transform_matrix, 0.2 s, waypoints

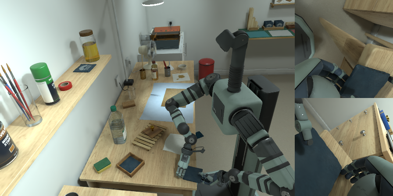R 359 114 793, 15 -9 -98, 52 86 0, 58, tips 13 4 105, 17 74 106, 3 75 105, -11 76 102. L 273 155 783, 79 -61 2, -2 2 100, 27, tips 13 -21 105, 18 -60 105, 3 -60 105, -10 -59 102. Base. Camera 557 914 1858, -5 -84 -54, -99 12 -10
right matrix: -0.841 0.518 0.155 0.359 0.510 0.855 -0.093 0.114 -0.180 0.001 -0.984 0.793; gripper: 0.058; thumb: 0.013 0.004 0.105; index: 0.017 0.074 0.106; middle: 0.003 0.075 0.105; ring: -0.011 0.076 0.102
left matrix: 0.612 -0.018 0.791 0.273 0.791 0.016 -0.612 0.155 -0.002 1.000 0.024 0.783; gripper: 0.027; thumb: 0.013 -0.021 0.105; index: 0.018 -0.060 0.105; middle: 0.003 -0.060 0.105; ring: -0.010 -0.059 0.102
base: 0.000 0.000 0.000

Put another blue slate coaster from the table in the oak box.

right matrix: -0.835 0.528 0.152 0.360 0.519 0.849 -0.098 0.114 -0.181 -0.003 -0.984 0.792; gripper: 0.060; thumb: 0.014 0.003 0.104; index: 0.018 0.075 0.105; middle: 0.004 0.075 0.105; ring: -0.010 0.076 0.102
left matrix: 0.620 -0.016 0.785 0.273 0.785 0.015 -0.619 0.155 -0.002 1.000 0.022 0.783; gripper: 0.015; thumb: 0.013 -0.023 0.105; index: 0.018 -0.058 0.105; middle: 0.003 -0.058 0.105; ring: -0.010 -0.057 0.102
